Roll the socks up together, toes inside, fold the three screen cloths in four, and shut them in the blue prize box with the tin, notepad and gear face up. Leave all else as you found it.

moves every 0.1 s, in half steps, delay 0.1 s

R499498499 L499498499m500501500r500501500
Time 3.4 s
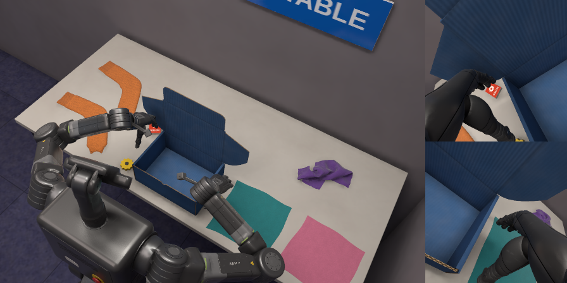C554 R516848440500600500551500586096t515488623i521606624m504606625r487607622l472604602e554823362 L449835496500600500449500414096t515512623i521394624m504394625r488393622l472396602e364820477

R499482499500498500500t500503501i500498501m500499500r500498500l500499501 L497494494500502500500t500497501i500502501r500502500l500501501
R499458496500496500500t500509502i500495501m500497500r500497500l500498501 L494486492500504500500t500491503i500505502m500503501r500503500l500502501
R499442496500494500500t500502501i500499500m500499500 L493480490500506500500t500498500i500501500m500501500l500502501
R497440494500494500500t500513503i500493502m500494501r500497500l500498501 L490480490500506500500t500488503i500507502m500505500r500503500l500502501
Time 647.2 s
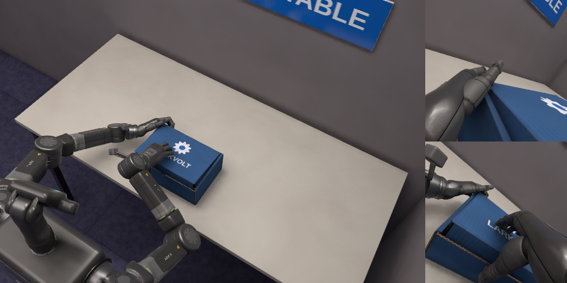C554 R459844472512597521549476584096t515490624i521605625m504605625r488604622l473602604e488833385 L470858513587534464454527415000t565404580i523420605m504416611r487422606l469432591e364820462

R500512494501500501500
R500510497e504500496
R500510497500500500500i500499500
R501510499
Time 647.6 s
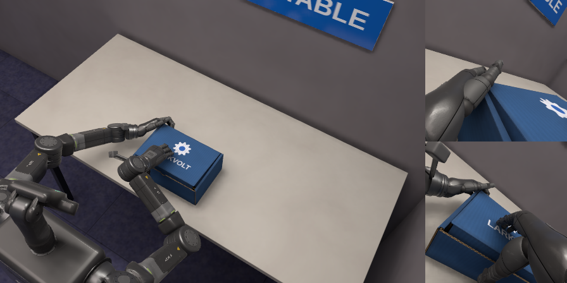C554 R459847472513597522549475584096t515489623i521605624m504606625r488604622l472603603e489834383 L470858513587534464454527415000t565404580i523420605m504416611r487422606l469432591e364820462

R501510496500500500500
R501508496m500498501
R500508497m499498501
R500506497500500500500
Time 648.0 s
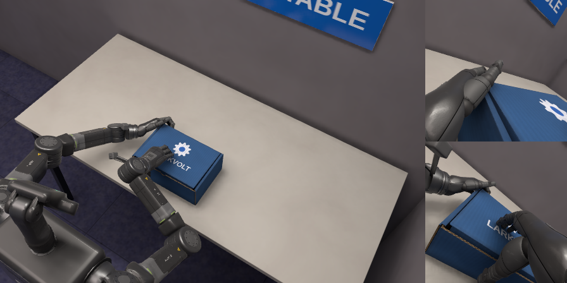C554 R459848472513597522549475584096t515490623i521605624m505606625r488604622l472603603e489835383 L470858513587534464454527415000t565404580i523420605m504416611r487422606l469432591e364820462

R500504497m499497500
hold
hold
Rm499496501
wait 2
R503502497m500495501
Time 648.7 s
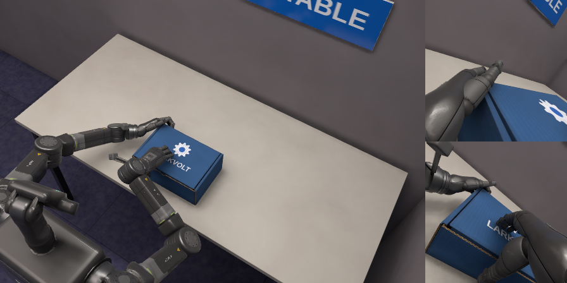C554 R459849472513597522548474584096t515490623i521605624m504606625r488604622l472603603e489835382 L470858513587534464454527415000t565404580i523420605m504416611r487422606l469432591e364820462

R503504497
R500504497
R500504497
hold
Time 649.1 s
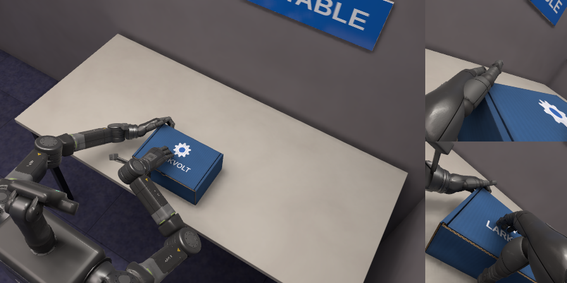C554 R459850472513597522548474584096t515490623i521605624m504604625r488604622l472603603e489836382 L470858513587534464454527415000t565404580i523420605m504416611r487422606l469432591e364820462

hold
R500500497
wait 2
R500496497r500501500 L503498503
R500492497 L506496508
R499486496t500499500i500501500m500498501r500502500l500501499 L506494508
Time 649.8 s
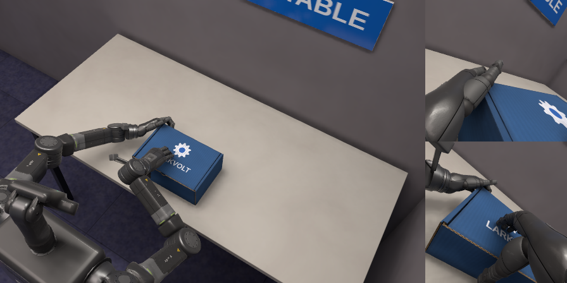C554 R459850472513597522548474584096t515490623i521605624m504603626r487605622l472603603e489836382 L470858514587534464454527415000t565404580i523420605m504416611r487422606l469432591e366820462

R499480496t501500500i500500501m500499500r500500499l501500500 L503494508
R499476496t500499500i500501500m500504500r500501500l500502499 L499492507
R500474494t500499500m500504499r500501500 L496492507
R501470490504498499500 L484490510
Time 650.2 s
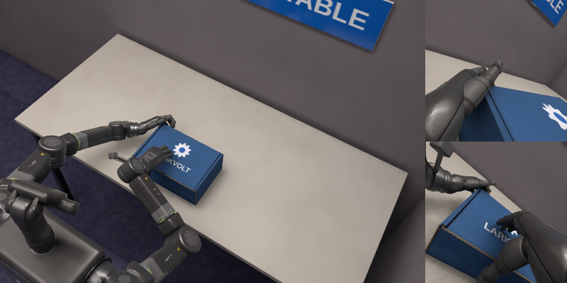C554 R459846472513597522548475584096t515489623i521605624m504604626r487606622l472604603e489834383 L470857516587534464454527415000t565404580i523420605m504416611r487422606l469432591e368819462

R504466484506494497500 L472488514
R510458476507494496500m500501500 L456482521
R513454470507494496500 L448480527
R517454466507494496500e533488484 L443478528
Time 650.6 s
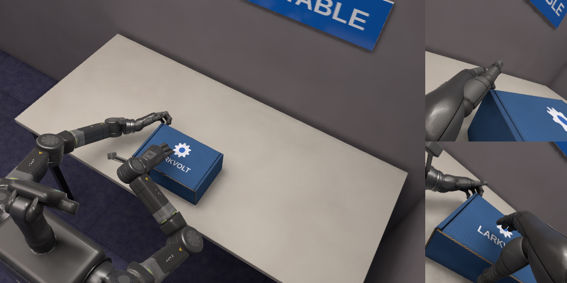C554 R460839468514595526545470584096t515488623i521606624m504606625r487607622l472605602e493833382 L463855520587534464454527415000t565404580i523420605m504416611r487422606l469432591e364817464

R518458465508492497500e537488480 L445476527
R523464463507494499500 L451474518
R524470462506496497500 L455474511
R527472459506496497500 L453470504
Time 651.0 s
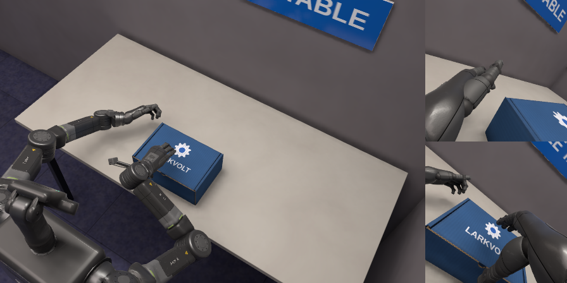C554 R464831462515594532541465584096t515488623i521606624m504606625r487607622l472605602e500831377 L453851525587534464454527415000t565404580i523420605m504416611r487422606l469432591e356814465

R528474458506494497500 L452468500
R532474453506494497500 L449466494
R535476450506496497500 L450466487
R538476448506496497500 L448464482e435468497
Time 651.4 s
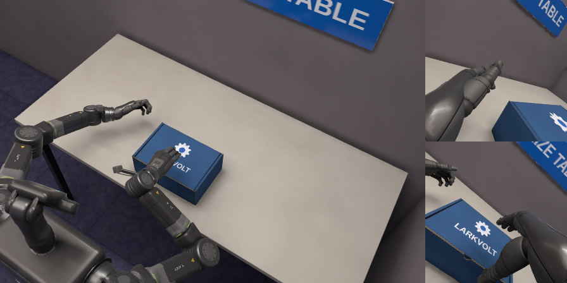C554 R470826453516592537537460584096t515488623i521606624m504606625r487607622l472605602e507831369 L442845526587534464454527415000t565404580i523420605m504416611r487422606l469432591e344809466

R542478446504496499500 L446462477
R547480442506494497500 L445460473
R548484441506494497500e544490422 L448460468
R551486438506496497500e544486414 L448456462
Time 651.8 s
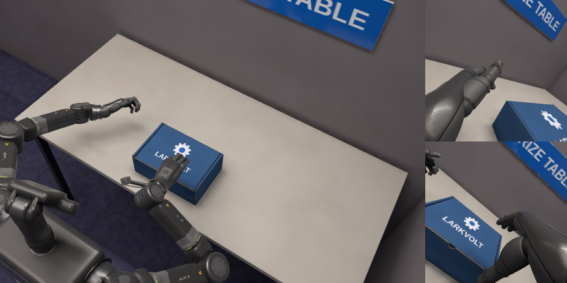C554 R479822443516590541533456584096t515488623i521606624m504606625r487607622l472605602e515830355 L431837521587534464454527415000t565404580i523420605m504416611r487422606l469432591e329802463

R549488439504496499500 L450458462
R532492459 L467470476
R513496484 L489488489
R503500500500500500500
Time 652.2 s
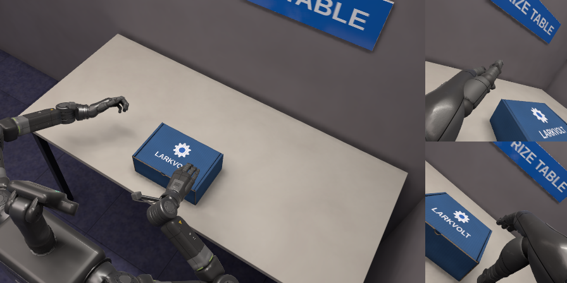C554 R487820433516589544530454583096t515488623i521606624m504606625r487607622l472605602e521828342 L423831515587534464454527415000t565404580i523420605m504416611r487422606l469432591e319799460

hold
hold
hold
hold
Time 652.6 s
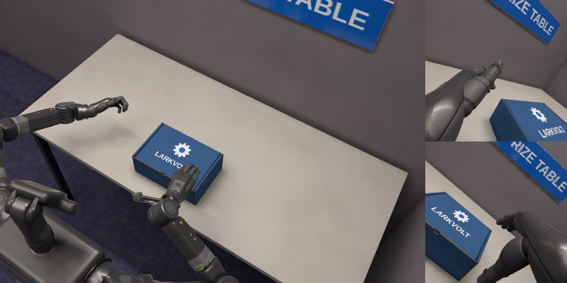C554 R487820434516589543530454583096t515488623i521606624m504606625r487607622l472605602e520828342 L423831516587534464454527415000t565404580i523420605m504416611r487422606l469432591e320799460

L499494496
hold
hold
hold
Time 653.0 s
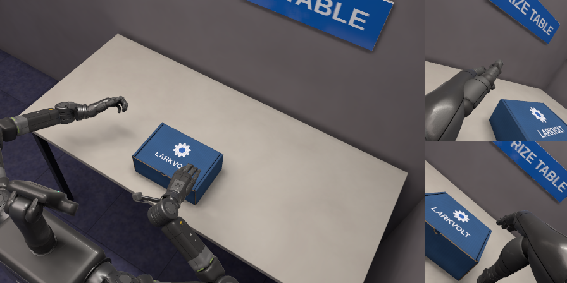C554 R487820434516589544530454583096t515488623i521606624m504606625r487607622l472605602e520828342 L423831515587534464454527415000t565404580i523420605m504416611r487422606l469432591e319799460

Lt502502501i500499502
Lt511522514i499494511m500497503r500499502l500499501
Lt506553534i499484519m500491509r500492508l501495507
Lt478580542i498477515m500485512r500482513l502482514
Lt446580530i499486507m500486509r501480512l502468509
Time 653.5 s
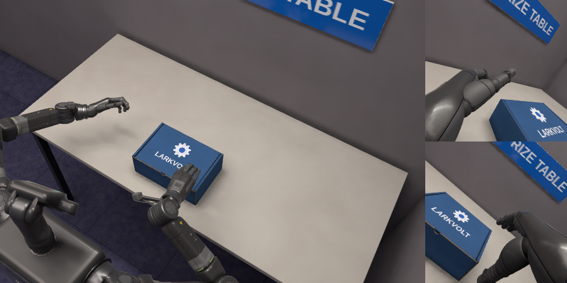C554 R487820434516589544530454583096t515488623i521606624m504606625r487607622l472605602e520828342 L423831515587534464454527415036t571454612i522401624m504406620r487412615l469424600e319799460

Lt450553512r501484507l502470501
Lt471530498i500498499m500493502l502485498
Lt491514497i500498499r500495500
Lt493507498r500497500
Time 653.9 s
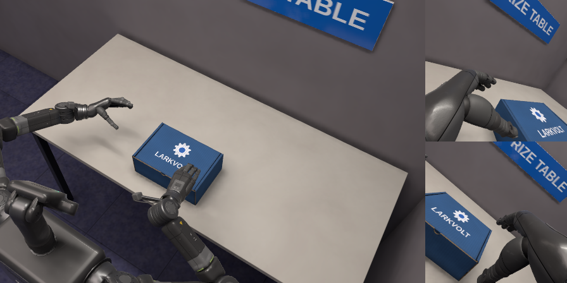C554 R487820434516589544530454583096t515488623i521606624m504606625r487607622l472605602e520828342 L423831515587534464454527415096t521510624i521395624m504394625r488395622l471396603e319799460

Ll501499500
hold
hold
hold
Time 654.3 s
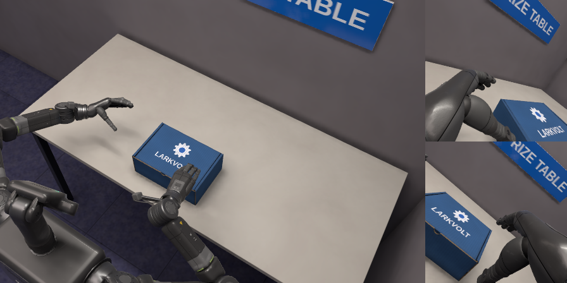C554 R487820434516589544530454583096t515488623i521606624m504606625r487607622l472605602e520828342 L423831515587534464454527415096t516512623i521395624m504393625r487393622l472396602e319799460

hold
hold
hold
hold
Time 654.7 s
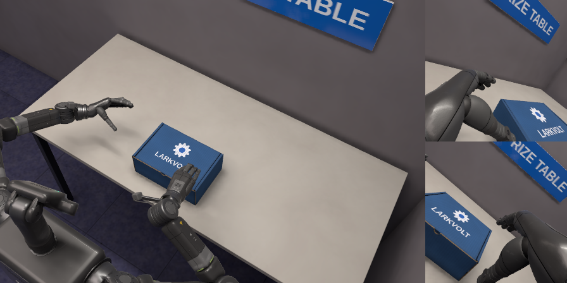C554 R487820434516589544530454583096t515488623i521606624m504606625r487607622l472605602e520828342 L423831515587534464454527415096t516512623i521395624m504393625r487393622l472396602e319799460

hold
hold
hold
hold
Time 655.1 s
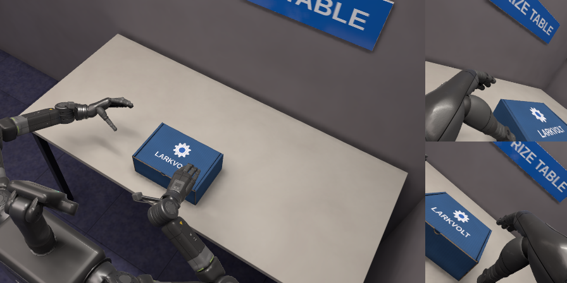C554 R487820434516589544530454583096t515488623i521606624m504606625r487607622l472605602e520828342 L423831515587534464454527415096t516512623i521395624m504393625r487393622l472396602e319799460

done
